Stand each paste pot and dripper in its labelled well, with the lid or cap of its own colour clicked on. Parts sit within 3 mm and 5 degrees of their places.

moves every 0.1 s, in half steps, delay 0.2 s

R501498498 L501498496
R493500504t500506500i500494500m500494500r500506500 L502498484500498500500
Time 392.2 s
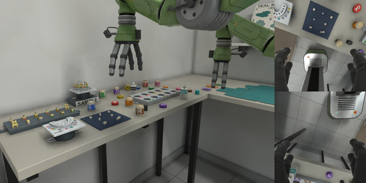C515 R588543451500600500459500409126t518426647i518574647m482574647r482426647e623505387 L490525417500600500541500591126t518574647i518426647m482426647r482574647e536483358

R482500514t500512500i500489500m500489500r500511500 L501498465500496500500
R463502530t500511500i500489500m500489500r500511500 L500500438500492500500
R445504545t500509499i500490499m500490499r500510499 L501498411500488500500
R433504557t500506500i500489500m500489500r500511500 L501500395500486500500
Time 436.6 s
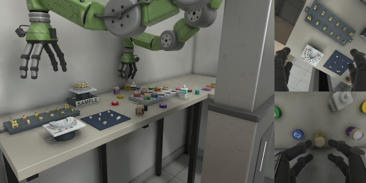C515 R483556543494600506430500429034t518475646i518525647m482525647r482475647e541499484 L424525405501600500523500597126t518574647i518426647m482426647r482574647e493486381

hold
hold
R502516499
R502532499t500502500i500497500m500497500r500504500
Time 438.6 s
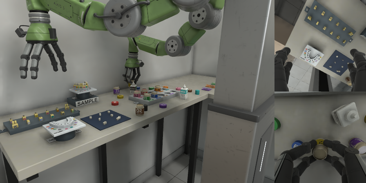C515 R492561536493600507429500429013t519486646i518514646m482514646r482486646e548506477 L424525405501600500523500597126t518574647i518426647m482426647r482574647e493486381

R578502434
R575502435t499511495
R572500440
R558500453
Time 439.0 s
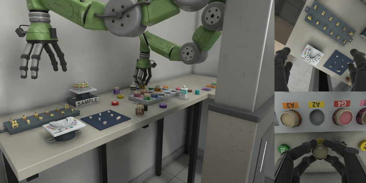C515 R508560521493600507430500429012t519486646i518514646m482514646r482486646e562513463 L424525405501600500523500597126t518574647i518426647m482426647r482574647e493486381

R540500467
R522500481
hold
Rt499508496i501485493m501485493r501516493
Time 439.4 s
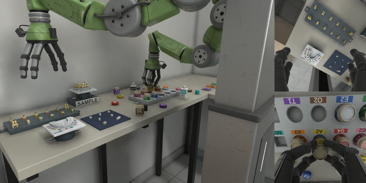C515 R519560512493600507429500429012t519486646i518514646m482514646r482486646e572515452 L424525405501600500523500597126t518574647i518426647m482426647r482574647e493486381

R500500500t499506497i501487495m501488495r501513495
Ri501488495m501488495r501513495
Ri501488495m501488495
R502504499i501488495m501488495r501514494
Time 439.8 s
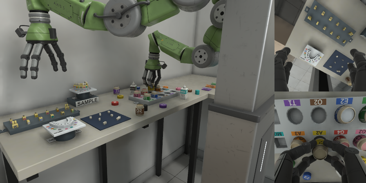C515 R519561512494600506430500429012t519486646i518514646m482514646r482486646e573515452 L424525405501600500523500597126t518574647i518426647m482426647r482574647e493486381

R504512499
R504522499
R502530499
R500526500
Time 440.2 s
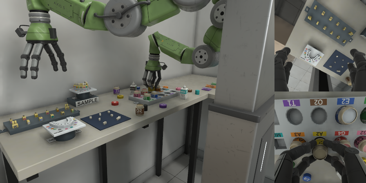C515 R519563512494600506430500429013t519485646i518514646m482514646r482486646e573515451 L424525405501600500523500597126t518574647i518426647m482426647r482574647e493486381

R501514498
R502504499t500504499i500494498m500494498r500507498
Rt500500501i500500501m500500501r500501500
Rt500499500i500501500m500501500r500499500
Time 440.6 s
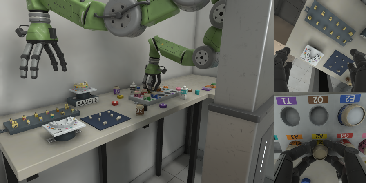C515 R519567512494600506430500429013t519485645i518514646m482514646r482485646e573516451 L424525405501600500523500597126t518574647i518426647m482426647r482574647e493486381

Rt500498500i500501500m500501500r500499500
Rt500498499i500502499m500502499r500498499
Rt500497500i500503500m500503500r500497500
Rt499494500i500507500m500507500r500493500
Rt499493501i500508501m500507501r500493501
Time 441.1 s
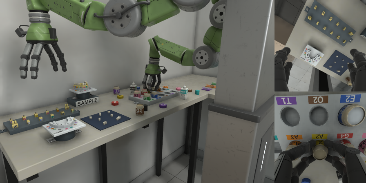C515 R519567512494600506430500429017t519483646i518516646m482516646r482483646e573516451 L424525405501600500523500597126t518574647i518426647m482426647r482574647e493486381

Rt500496501i500505501r500495501
Rt500499500m500502500r500499500
Rt500501500
Ri500499500
